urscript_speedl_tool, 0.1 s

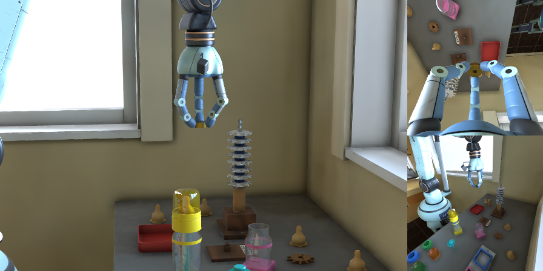R -7 195 1280, 0 100 0, -90 0 44, 24, tips 0 -19 147, 17 10 147, -18 10 146. Camera 1261, 0 18 98, 100 0 0

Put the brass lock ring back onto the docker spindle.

speedl(in_tool([-0.220, -0.052, -0.037, -0.01, -0.02, -0.93]), a=5)
rq_move(239)
set_thumb([0.000, 0.000, 0.000])
set_index([0.000, 0.000, 0.000])
set_middle([0.000, 0.000, 0.000])
